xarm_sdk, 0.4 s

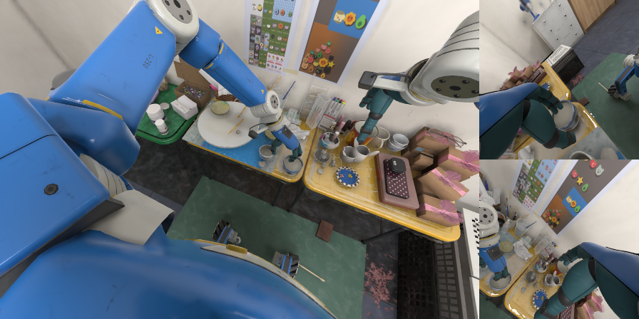R 496 -109 366, 0 0 -100, 100 0 0, 96, tips 15 -12 123, 21 106 124, 4 106 125. L 519 34 94, 0 0 -100, 0 100 0, 51, tips 15 -14 125, 21 -80 126, 4 -79 125. Base. Camera 108 27 665, 48 22 -85, 42 -91 0
right.set_servo_cartesian([496.0, -109.5, 365.8, 179.9, 0.0, 90.0])
right.set_gripper_position(850)
right.move_thumb(15.0, -12.0, 123.1)
right.move_index(21.2, 105.6, 124.3)
right.move_middle(4.0, 106.3, 125.3)
left.set_servo_cartesian([518.7, 34.1, 93.6, 179.8, 0.2, 179.8])
left.set_gripper_position(451)
left.move_thumb(15.3, -13.9, 124.7)
left.move_index(21.1, -80.0, 125.7)
left.move_middle(4.3, -79.5, 125.5)
base.move(0.0, 0.0, 0.0)

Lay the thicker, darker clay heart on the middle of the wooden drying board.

right.set_servo_cartesian([496.1, -108.9, 365.9, 179.9, 0.0, 90.0])
left.set_servo_cartesian([499.9, 99.8, 66.8, 179.8, 0.4, 181.3])
left.set_gripper_position(453)
left.move_thumb(15.5, -13.5, 124.7)
left.move_index(21.1, -80.3, 125.8)
left.move_middle(4.3, -79.6, 125.4)
